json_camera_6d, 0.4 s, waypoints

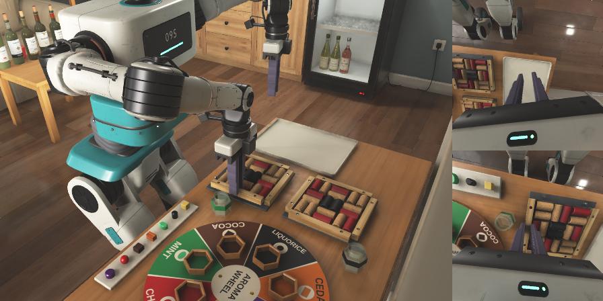R 27 95 1001, 1 84 55, 52 -48 71, 15. L 146 -190 1199, 1 84 55, 32 -52 79, 23. Base. Camera 668, -1 -84 -55
{"right": {"position": [0.027, 0.095, 1.001], "rotation": [-0.857, -0.274, 0.437, 0.516, -0.476, 0.713], "gripper": 0.015}, "left": {"position": [0.146, -0.190, 1.199], "rotation": [-0.949, -0.164, 0.270, 0.316, -0.521, 0.793], "gripper": 0.023}, "base": [0.000, 0.000, 0.000]}

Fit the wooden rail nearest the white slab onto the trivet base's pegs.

{"right": {"position": [0.027, 0.095, 1.001], "rotation": [-0.852, -0.278, 0.443, 0.523, -0.473, 0.709], "gripper": 0.030}, "left": {"position": [0.146, -0.190, 1.199], "rotation": [-0.949, -0.165, 0.270, 0.316, -0.521, 0.793], "gripper": 0.023}, "base": [0.000, 0.000, 0.000]}
